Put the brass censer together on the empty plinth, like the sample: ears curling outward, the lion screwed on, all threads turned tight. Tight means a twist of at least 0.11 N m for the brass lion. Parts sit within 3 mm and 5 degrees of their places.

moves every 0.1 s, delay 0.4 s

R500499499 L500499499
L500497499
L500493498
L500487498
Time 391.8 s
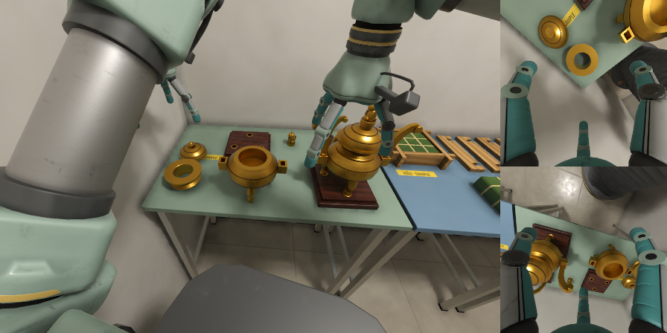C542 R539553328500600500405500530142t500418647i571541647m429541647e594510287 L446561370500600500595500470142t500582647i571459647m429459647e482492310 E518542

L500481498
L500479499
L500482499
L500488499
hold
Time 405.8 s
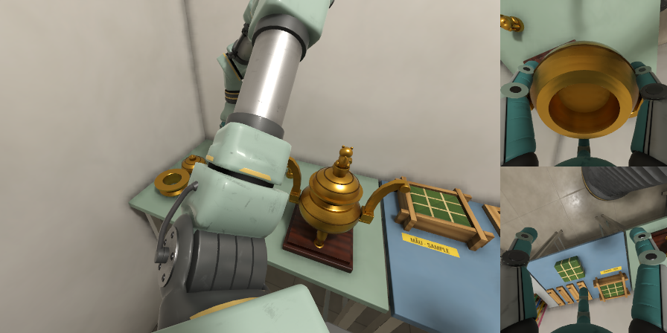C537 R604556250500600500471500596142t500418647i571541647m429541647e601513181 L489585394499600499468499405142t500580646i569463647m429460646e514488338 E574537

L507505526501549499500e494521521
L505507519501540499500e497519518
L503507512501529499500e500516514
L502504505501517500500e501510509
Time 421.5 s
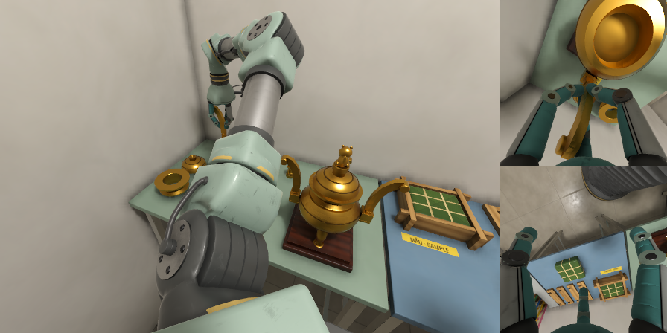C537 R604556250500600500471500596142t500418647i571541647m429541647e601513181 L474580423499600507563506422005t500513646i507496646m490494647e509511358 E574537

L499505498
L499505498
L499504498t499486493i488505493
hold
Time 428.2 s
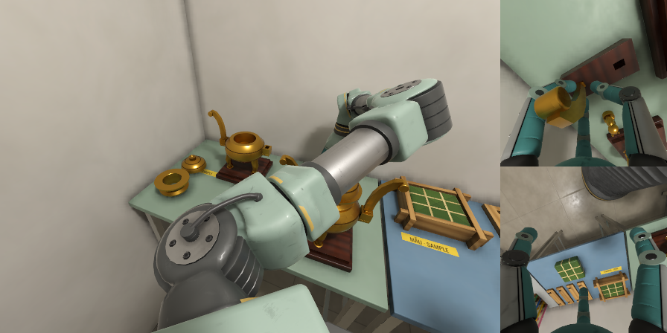C537 R604556250500600500471500596142t500418647i571541647m429541647e600513181 L571611392498600495460495409024t500520646i518490646m484491647e562531328 E574537

Lt500494499i495503499m501500499
Lt500495500i499501500m500499499
Lt500495500m500499499
Lt500498498i495503497m507503497
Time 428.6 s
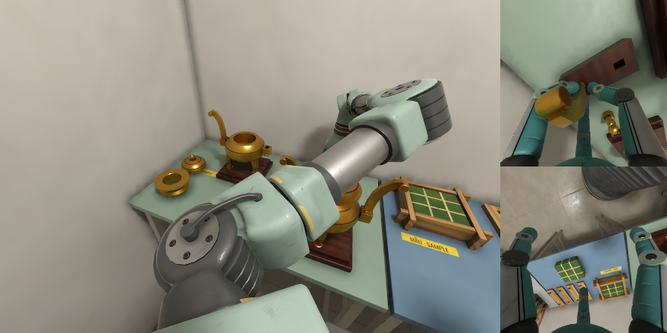C537 R604556250500600500471500596142t500418647i571541647m429541647e600513181 L571611392498600496460495409014t500514647i514492647m488494647e562531328 E574537

Lt500494496i488507494m513507494
Lt500491494i484509491m517510491
L500497499t500492496i487506493m513507493
L500491499
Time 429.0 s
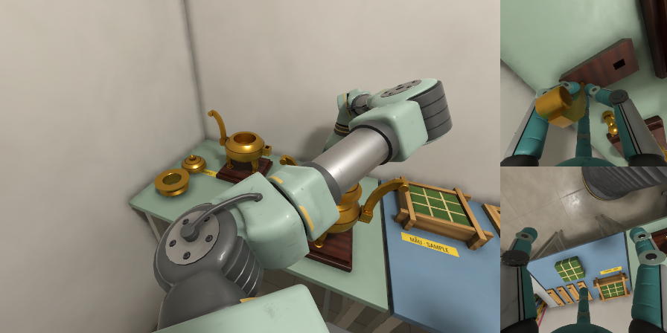C537 R604556250500600500471500596142t500418647i571541647m429541647e600513181 L571611392498600495460495409010t500509647i513493647m487493647e562531328 E574537

L499483499m513504494
L496467499
L491453500
L475446503t500492496i486505493m514504493
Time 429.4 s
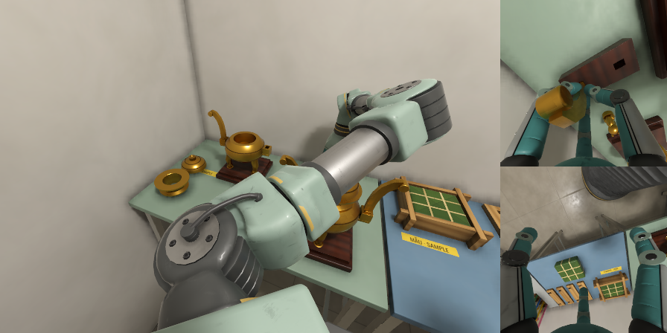C537 R604556250500600500471500596142t500418647i571541647m429541647e600513181 L571611392498600495460495409006t500509646i511495646m489496646e562531328 E574537

L458447506t500491495i485505492m515505492e481465505
L442453508t500490494i484506491m516506491e477465508
L435459510t500489494i482507490m518507490
L432463511
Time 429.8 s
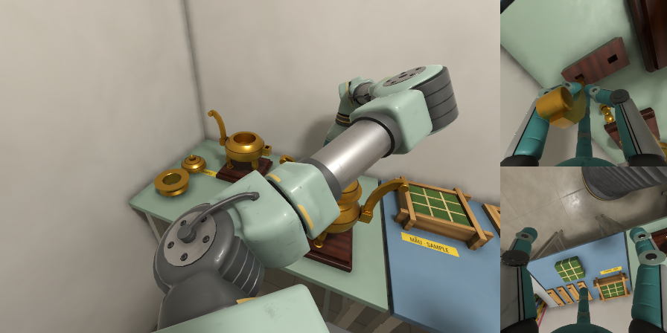C537 R604556250500600500471500596142t500418647i571541647m429541647e600513181 L569600393498600496459495409006t500509646i512495646m489496647e560526327 E574537

L431466511
L430469511
L429472511e468481519
L433479510e468485520
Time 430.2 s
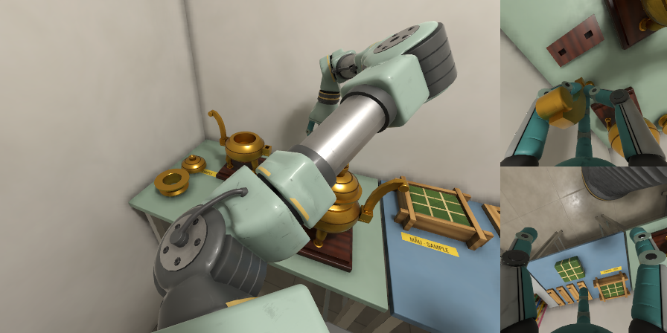C537 R604555250500600500471500596142t500418647i571541647m429541647e600513181 L554587395498600496460495409006t500508645i511494646m490496646e554514329 E574537

L439486509
L454496506
L470503503
L486504501m518506490
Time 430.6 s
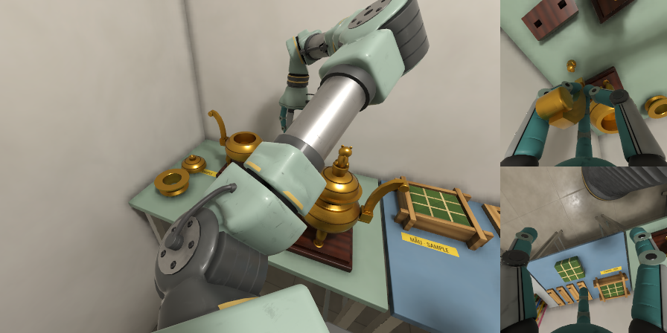C537 R604556250500600500471500596142t500418647i571541647m429541647e600513181 L528576400498600495460495409005t500508645i511494646m490496646e544506334 E574537

hold
hold
L499498498
hold
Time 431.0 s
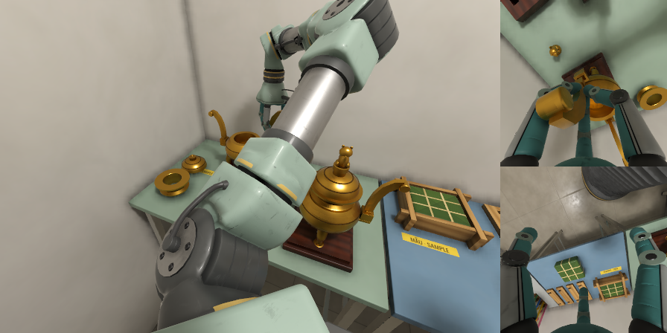C537 R604555250500600500471500596142t500418647i571541647m429541647e601513181 L514575402498600495459495409005t500508645i511494646m490496646e537503339 E574537

Li481506489
L499499499499499500500
L499501499498497499500
L498503500497496498500
L498504500
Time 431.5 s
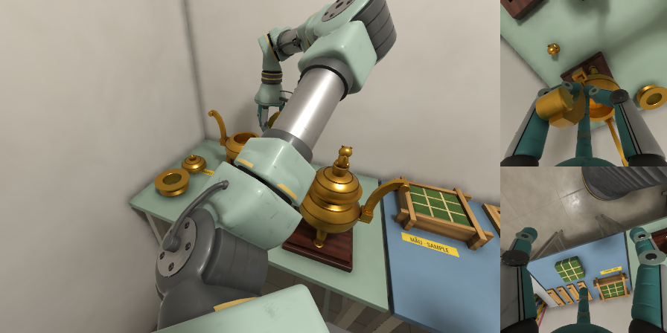C537 R604556250500600500471500596142t500418647i571541647m429541647e601513181 L513575402498600495460495409005t500508645i512494646m490495646e536504339 E574537

L498505499
L499505498
L500505498t500491495m518505490
L500505498
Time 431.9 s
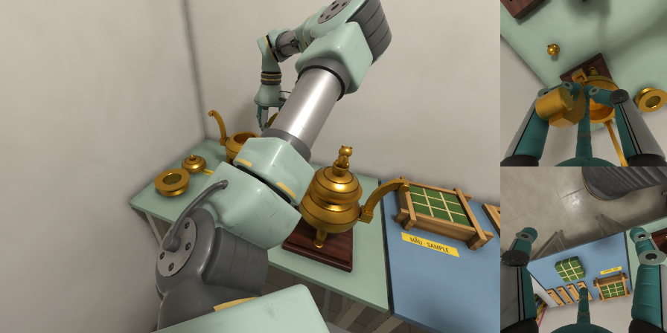C537 R604556250500600500471500596142t500418647i571541647m429541647e600513181 L513576403499600494462494408005t500508645i511494646m490495646e535504340 E574537

L499505499
L499505499
L499505499
L499505498
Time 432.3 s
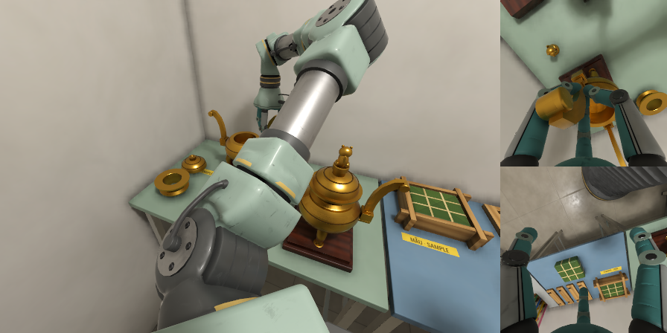C537 R604556250500600500471500596142t500418647i571541647m429541647e601513181 L513579403500600493463493407005t500508645i511494646m490495646e535505341 E574537

L499505498
L500505498
L500505499
L499505499
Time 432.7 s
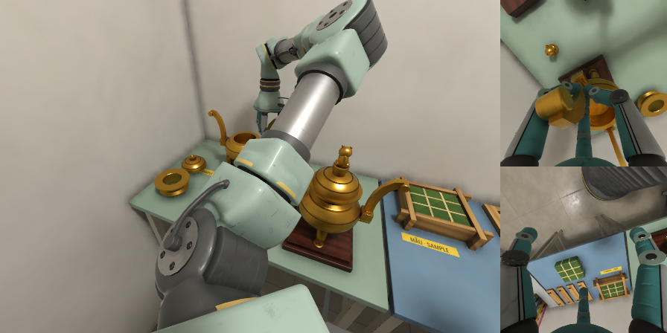C537 R604556250500600500471500596142t500418647i571541647m429541647e601513181 L513581403500600493463493407005t500508645i511494646m490495646e536507342 E574537

L499504499
hold
hold
hold
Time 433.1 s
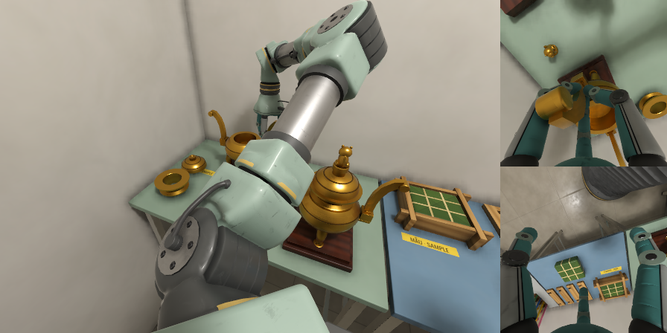C537 R604556250500600500471500596142t500418647i571541647m429541647e601513181 L513584403500600493463493407005t500508645i511494646m490495646e536508342 E574537

Lt500493496i485505492m515505492
Lt500497499i494502498m506501498
L499500498t500501500i500499500m499500500
L499499498500499500500t500502500i501499500m498499500
L499496499501495500500t500503500i502498500m498498500
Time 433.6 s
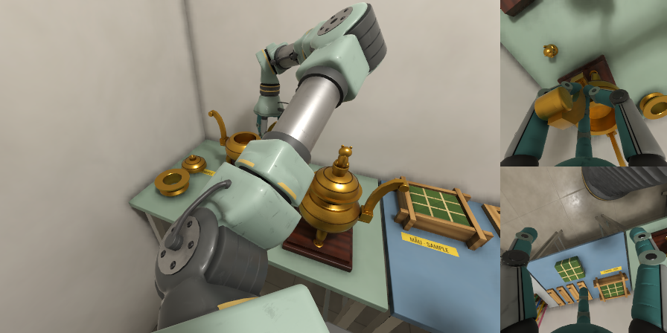C537 R604556250500600500471500596142t500418647i571541647m429541647e601513182 L513584403500600493463493407005t500508645i511494646m490495646e536509343 E574537

L500492500502488501500t500504500i503498500m497497500
L500485500504477501500t500512501i510493500m491494500
L501476501505467501500t500520501i515490500m485490500e502491491
L501462501505463501500t500526501i520487500m480487500e497483489
L499449501504466500500t500527500i522486500m477486500
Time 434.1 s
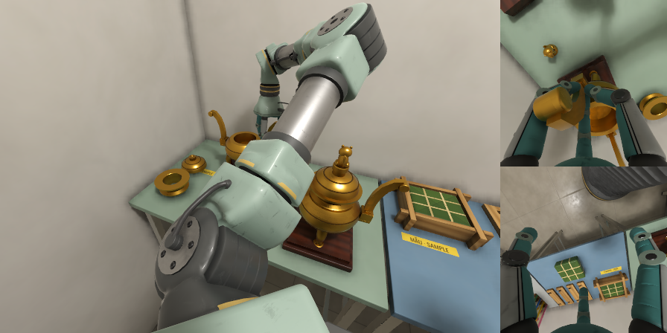C537 R604556250500600500471500596142t500418647i571541647m429541647e601513181 L513584403500600493464493407010t500510646i514494647m488495647e536509343 E574537

L491439499503474500500t500527500i524486500m476486500
L478438496501481500500t500527500i524486500m475486500
L457452491500481500500t500526499i524486499m475486499
L438471488500477500500t500519499i517490499m481489499
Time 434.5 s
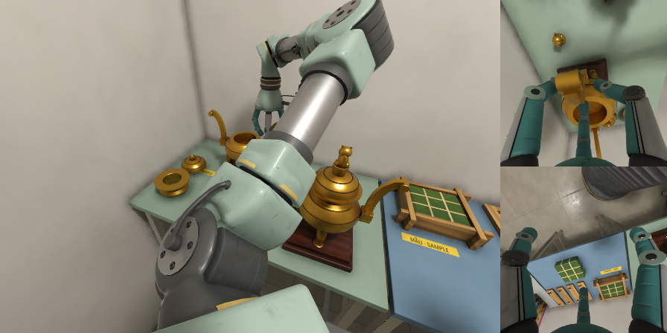C537 R604555250500600500471500596142t500418647i571541647m429541647e600513181 L513578403500600497495497400045t500530647i528484647m474485647e537505340 E574537

L425490485500473500500e472489508
L420501484500471500500t500505500e471493512
L420508484500471500500m499499500
L421513483500471500500
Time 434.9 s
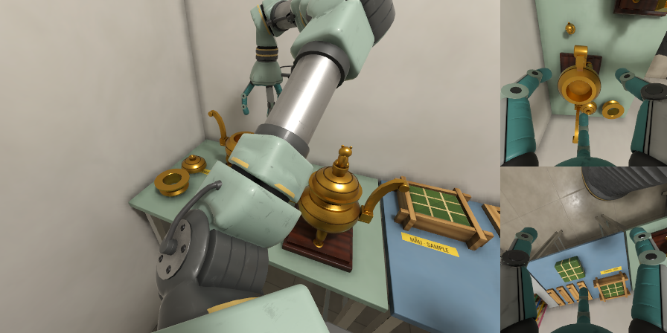C537 R604556250500600500471500596142t500418647i571541647m429541647e600513181 L510561403500600500519500402105t500561647i553469648m448470647e530496337 E574537

L423519484500472500500
L425524484500472501500
L427531485500473501500e464516526
L430537486500473501500e462519526
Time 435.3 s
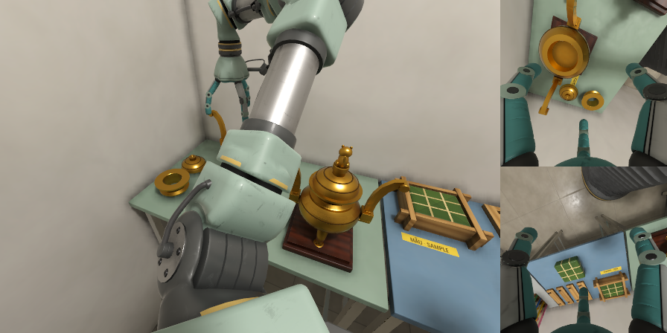C537 R604556250500600500471500596142t500418647i571541647m429541647e601513181 L486557399501600500548499412137t500576647i566462647m434462646e521493340 E574537

L435546487500474501500
L441553488500475501500
L450560489500477501500
L460565491500480500500
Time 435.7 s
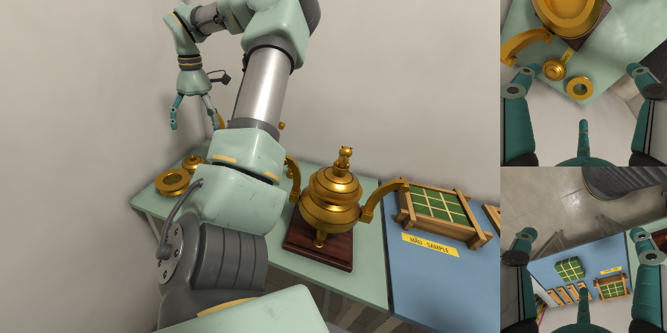C537 R604556250500600500471500596142t500418647i571541647m429541647e601513181 L458565393501600500576499435137t500577647i566462647m434462646e509496348 E574537

L471565493501483500500
L481561495501486501500
L490547496501490501500e488524512
L495532497500494501500
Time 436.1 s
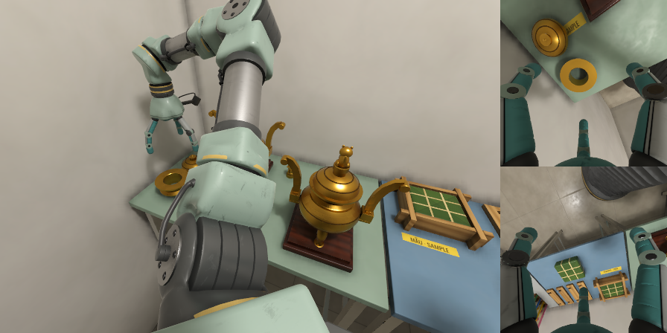C537 R605555250500600500471500596142t500418647i571541647m429541647e601513181 L438582390501600500592499460137t500577647i566462647m434462646e496505357 E574537

L498516498
L499506499500499500500
hold
hold
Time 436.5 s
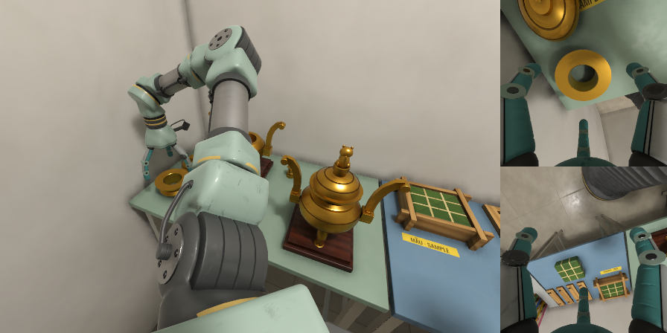C537 R605555250500600500471500596142t500418647i571541647m429541647e601513181 L430601388501600500597499476137t500577647i566462647m434462646e489517364 E574537

hold
L500503499
L500508499
L500514498
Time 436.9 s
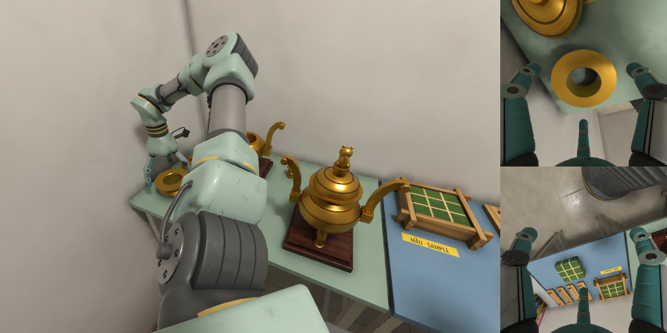C537 R605556250500600500471500596142t500418647i571541647m429541647e601513181 L429608388500600500598500480137t500577647i566462647m434462646e488519364 E574537

L500517498
L500515499
L499510499
L499504499
hold
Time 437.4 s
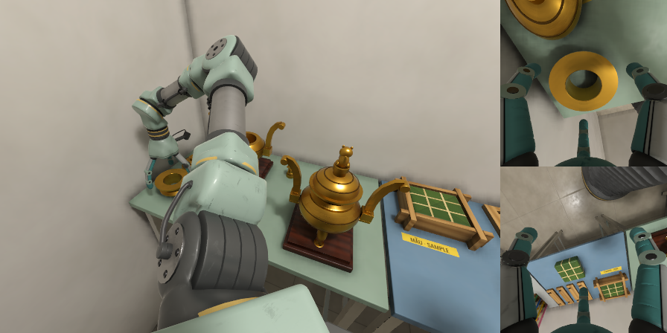C537 R605556250500600500471500596142t500418647i571541647m429541647e601513181 L430611388500600500598500480137t500577647i566462647m434462646e488520365 E574537

hold
L500499499
hold
hold
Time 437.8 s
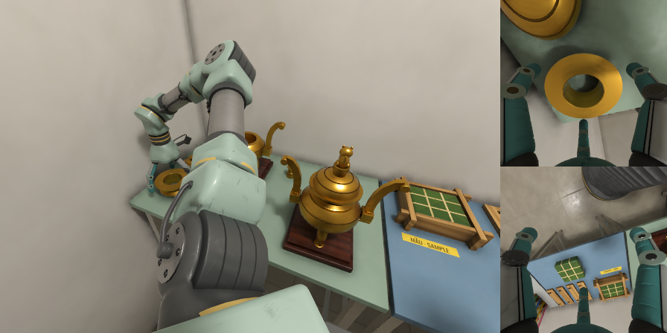C537 R605556250500600500471500596142t500418647i571541647m429541647e601513181 L430615388500600500598500480137t500577647i566462647m434462646e487522366 E574537

Lt500490500i493504500m507504500
Lt500487500i490506500m511506500
Lt500489500i491506500m510506500
Lt500494500i497502500m504502500
Lt500496500i496502500
Lt500502501i492504501m508505501
Lt500490502i476514500m525515500
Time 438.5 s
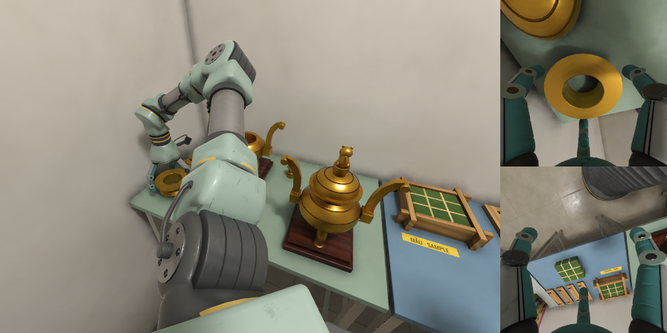C537 R605556250500600500471500596142t500418647i571541647m429541647e601513181 L430615388500600500598500480122t500568647i560465647m440465647e487522366 E574537

Lt500476501i462522495m540523495
L499494499t500470499i459522493m542523493
L500487499t500472499i461520494m539521493
L502471498500502500500t500474499i463519494m537519494
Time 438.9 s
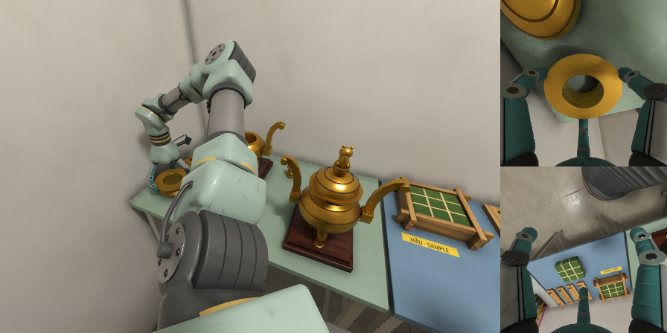C537 R605556250500600500471500596142t500418647i571541647m429541647e601513181 L430615388500600500598500480114t500564647i556467647m443467647e487522366 E574537

L507452496500505500500t500477500i466517496m534518495
L518436493500508500500t500480500i469516497m531517496
L531429489500511500500t500482501i472514498m528515498e537457476
L545431487500514500500t500484501i473513498m526514498e546456470
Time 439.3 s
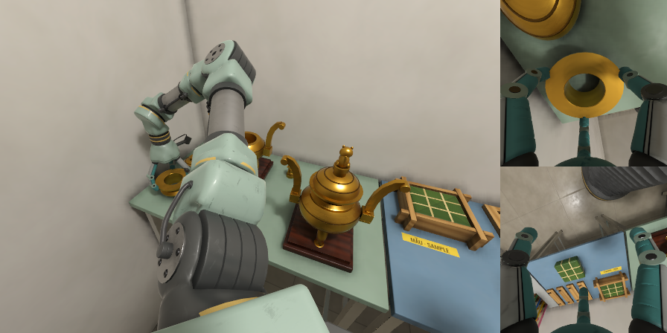C537 R605556250500600500471500596142t500418647i571541647m429541647e601513181 L430614388501600500598499480110t500564648i554470647m446470647e487522366 E574537

L556437488500516500500t500485501i475512499m525514499e553459466
L565446493500518500500t500484501i476512499m524513499e556467464
L571454500500519500500e556475464
L574462510500519500500e550483467
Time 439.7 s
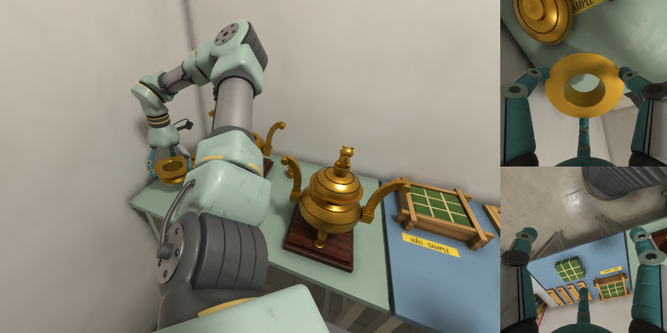C537 R605556250500600500471500596142t500418647i571541647m429541647e601513181 L433600387500600500597500474110t500565648i554470647m446470647e495512361 E574537

L574469521500520500500e542490473
L571477534500520499500e529498483
L566484546500521499500e517505496
L558492552500519499500e505512508
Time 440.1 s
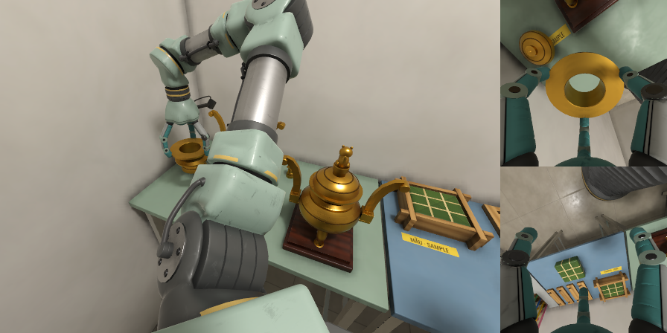C537 R605556250500600500471500596142t500418647i571541647m429541647e601513181 L455578384500600500589500454110t500565648i554470647m446470647e512500349 E574537

L548499554500517500500e497518517
L535506545500513499500e493520520
L521510532500509499500e493519518
L510509517501505499500e496513512
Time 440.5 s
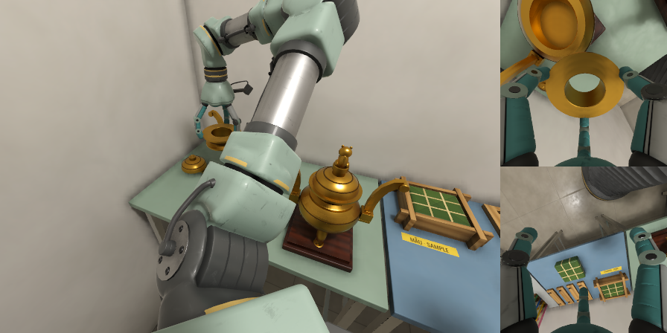C537 R604556250500600500471500596142t500418647i571541647m429541647e601513181 L476570392500600500578500437110t500565648i554470647m446470647e524498343 E574537

L503505507e498507506
hold
hold
hold
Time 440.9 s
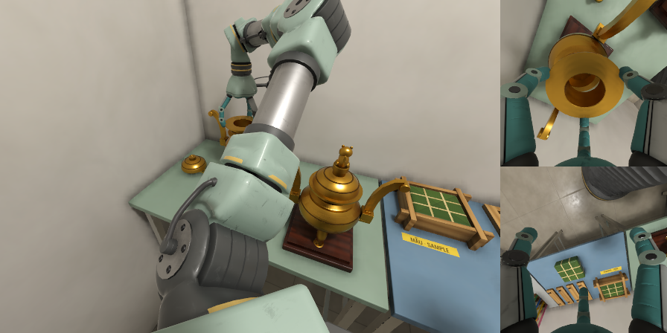C537 R604556250500600500471500596142t500418647i571541647m429541647e601513181 L492571409499600499565500424110t500565648i555470647m446470647e523503347 E574537

hold
L498498499i477513499m523514499
L497500499
L497502499
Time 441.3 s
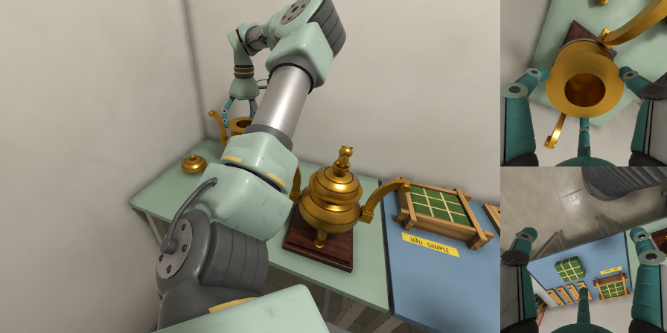C537 R604555250500600500471500596142t500418647i571541647m429541647e601513181 L494573413500600500562500422110t500565648i555470647m446470647e522505349 E574537

L497504499
L498505498
L499505498
L500505498
L500504498
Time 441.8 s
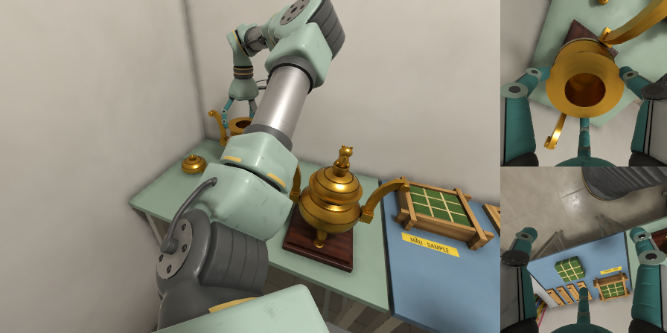C537 R604556250500600500471500596142t500418647i571541647m429541647e601513181 L493574413500600500562500422110t500566648i555471647m445471647e522505349 E574537

L499506499
L499505499
L499503499
hold
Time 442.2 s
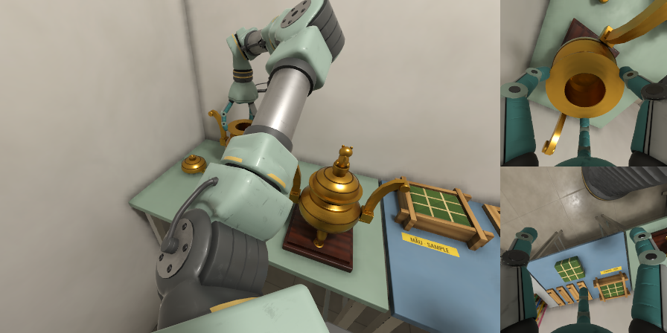C537 R604556250500600500471500596142t500418647i571541647m429541647e601513181 L493576413500600500562500422110t500566648i555471647m445471647e523506350 E574537

hold
hold
L499501498t500489501i483510500m517510500
Lt500496501i494503501m506504501
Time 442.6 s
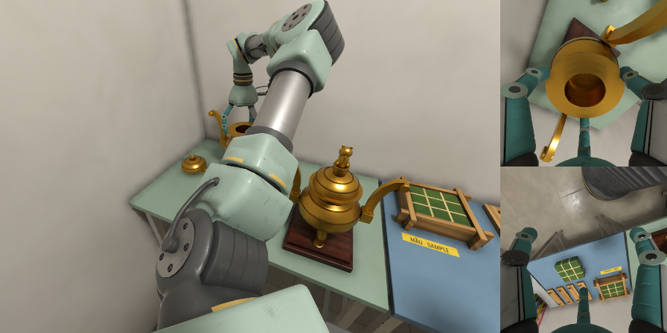C537 R604556250500600500471500596142t500418647i571541647m429541647e601513181 L493579413500600500562500422110t500566648i555471647m445471647e523507350 E574537

L500499498t500501500i501500500m499500500
L500498498t500502500i502499500m498499500
L500495499t500503500i502498500m497498500
L499491499t500504500i503498500m497498500
L499484499t500509499i509494500m491494500
L499479498t500507499i508494500m492494500
L499480498i506495499
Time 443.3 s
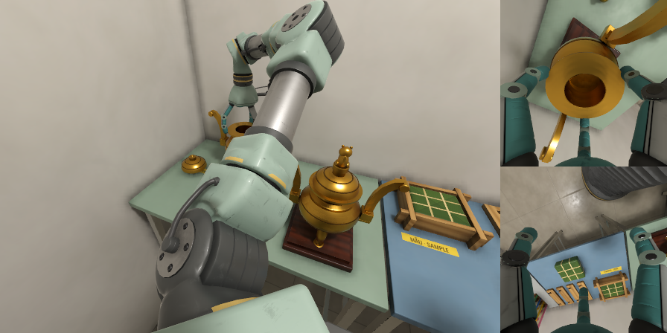C537 R604556250500600500471500596142t500418647i571541647m429541647e601513181 L493579413500600500562500422114t500567648i556470647m444470647e523507351 E574537

L499484498m498498499
hold
Li500499500
Lm500499500
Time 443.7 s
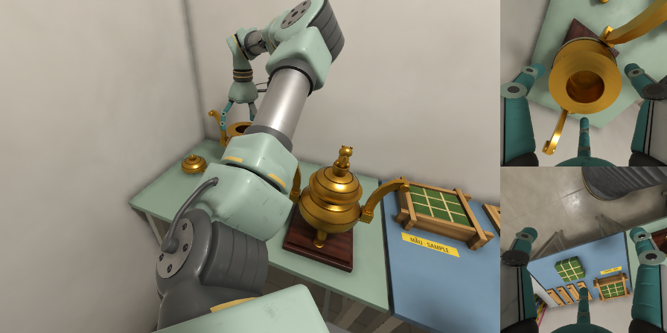C537 R604556250500600500471500596142t500418647i571541647m429541647e601513181 L493575413500600500562500422133t500576647i564465647m435464647e522506350 E574537

Lt500499500
hold
hold
L497491499500499500500t500492500i493504500m508504500
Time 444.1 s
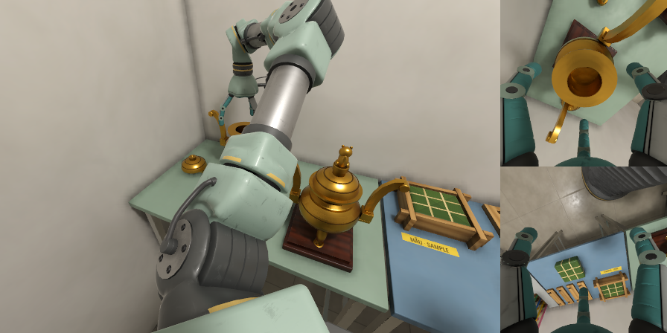C537 R604556250500600500471500596142t500418647i571541647m429541647e601513181 L493571413500600500562500422137t500577647i566462647m434463646e522504349 E574537

L491485500500497500500t500488500i490506500m510506500
L473482502500491500500i490506500m510506500
L453485505500485500500t500493500i490505500m510506500
L434491508500480500500t500496500i490506500m510506500e452501519
L424497510500477500500t500496500i490506500m510506500
L420504510500476500500t500494500i490506500m510506500
